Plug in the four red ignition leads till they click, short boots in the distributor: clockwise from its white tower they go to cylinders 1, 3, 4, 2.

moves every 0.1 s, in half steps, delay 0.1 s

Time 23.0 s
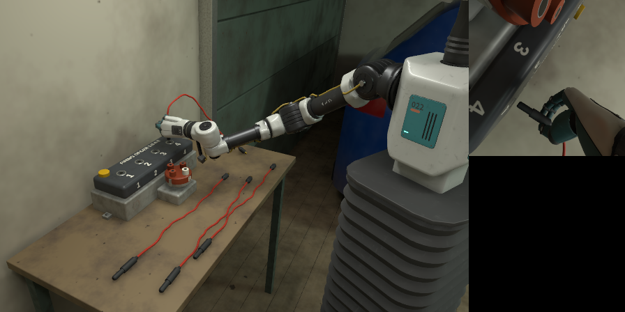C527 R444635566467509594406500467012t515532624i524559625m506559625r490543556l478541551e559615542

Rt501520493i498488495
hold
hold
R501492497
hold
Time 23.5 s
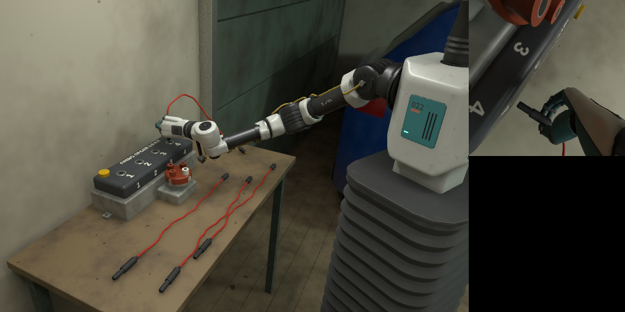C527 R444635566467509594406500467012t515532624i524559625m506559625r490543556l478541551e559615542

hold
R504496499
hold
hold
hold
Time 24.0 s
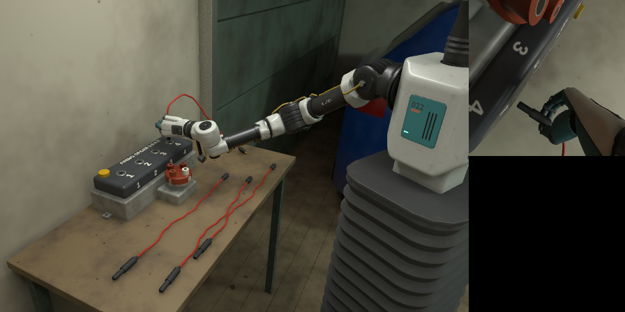C527 R444635566467509594406500467012t515532624i524559625m506559625r490543556l478541551e559615542

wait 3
R504502499504500500500
R506508500507500502500
R504514500
R503514501
R502514499
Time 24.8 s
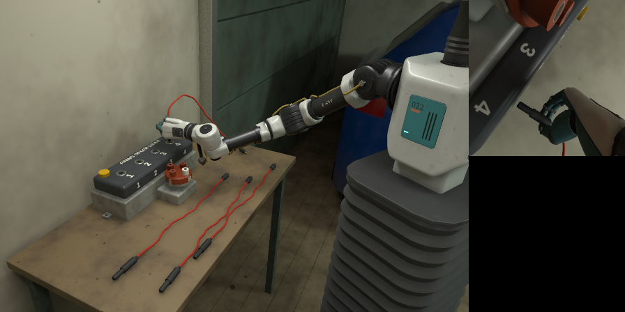C527 R444636566467506594406501467012t515532624i524559625m506559625r490543556l478541551e560616541

R504514499
hold
hold
R501496497
hold
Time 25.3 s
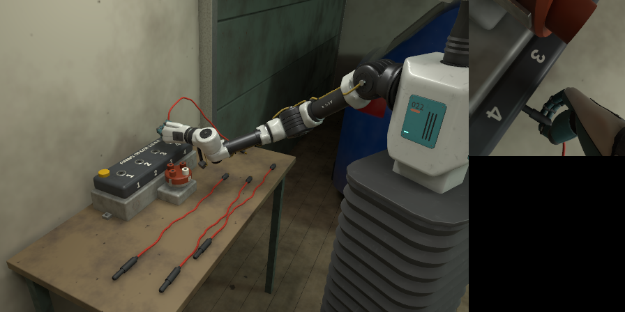C527 R444640567467506594406501467012t515532624i524559625m506559625r490543556l478541551e560618540

hold
R502502499t502525491i498486495m500489495l500500501
R504508499t505540480i496478490m499481490r500500501
R504514499t507547471i495473486m499477486
R506516498t507547470
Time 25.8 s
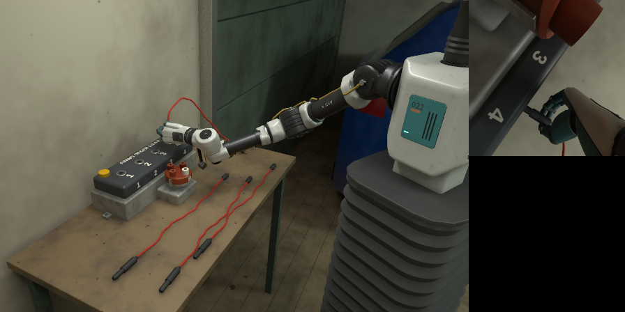C527 R444641567467506594406500467012t515533624i525559625m507559625r490543556l478541551e559618539

R506522500t507548470i492473486m496476486r500500499
R504518500i494471486l501500499
R507520502
R507524502
R507530502
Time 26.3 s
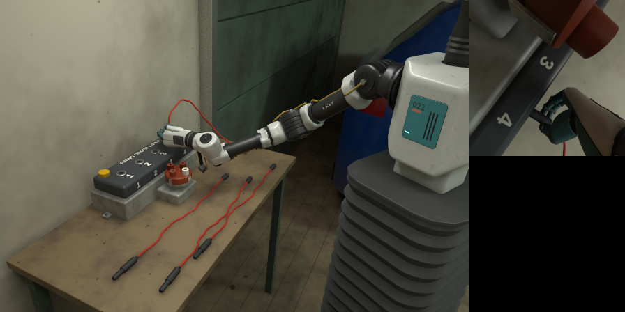C527 R444643566467505594406500467011t514534624i523559626m506559625r490543556l478541551e559620537

R507534502
R507530502
R509528501
R509526501t509548469i495472486r500501500
hold
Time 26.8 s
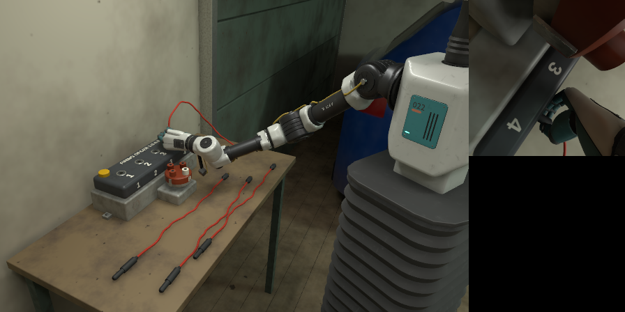C527 R444647566467504594406499467011t513534624i523559626m506560625r490543556l478541551e559621535

hold
R506516500
R504506499
R502498499
R499492498
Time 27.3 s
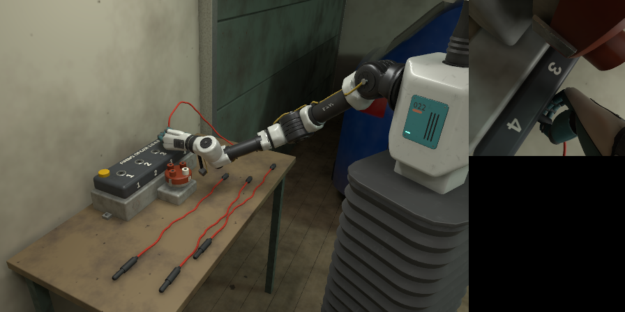C527 R444647567467505594406499467011t513534624i524559626m506560625r490543556l478541551e559621536

R501492497
hold
hold
hold
Rt504535483i496481492m499483491
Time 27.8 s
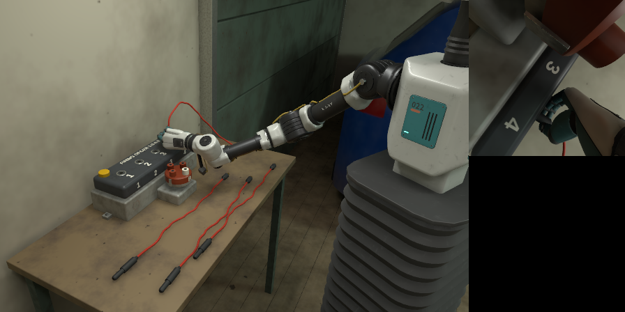C527 R444646567467506594406500467011t515534624i524559626m506559625r490543556l478541551e559620536

Rt501509498i499495499m500496499
Rt500499500i500501500m500501500
Rt500497500i500504500m499503500
Rt500494499i500507499m499506499r500499501l500500501
Rt500490499i500511499m500512499r500498504l500499503
Rt500492500i500508499m500508500r500499503l501497504
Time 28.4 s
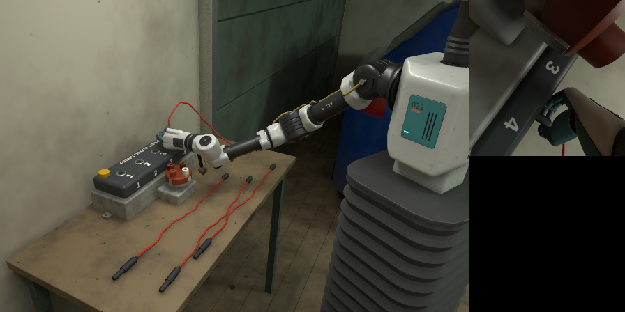C527 R444646566467506594406501467021t515528624i524565626m506564625r490543556l478541551e559620536

Rt500496501i500504500r500498506l501498505
Rt500500501m500499501r500500504
Rr500500504
Rr500500502l500500502
R503496497t500501500r500500502
